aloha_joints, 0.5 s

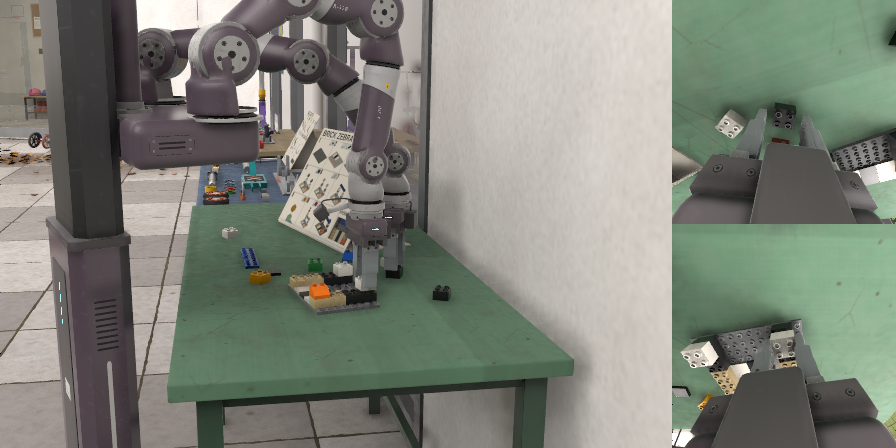R joints 7 49 41 100 0 -9 2, 325 -222 53, -1 0 -100, -15 -99 0, 31. L joints -34 84 4 57 0 34 -14, 479 -90 35, 1 0 -100, -74 -67 0, 49. Torso joints 794. Base. Camera -423 -1460 480, 47 85 -22, 88 -48 0
[-0.590, 1.474, 0.072, 0.991, -0.007, 0.597, -0.239, 0.52, 0.122, 0.851, 0.708, 1.750, -0.008, -0.158, 0.035, 0.32, 0.794, 0.000, 0.000, 0.000]

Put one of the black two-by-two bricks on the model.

[-0.591, 1.531, 0.062, 0.938, -0.006, 0.602, -0.240, 0.52, 0.123, 0.867, 0.706, 1.734, -0.016, -0.157, 0.043, 0.00, 0.794, 0.000, 0.000, 0.000]
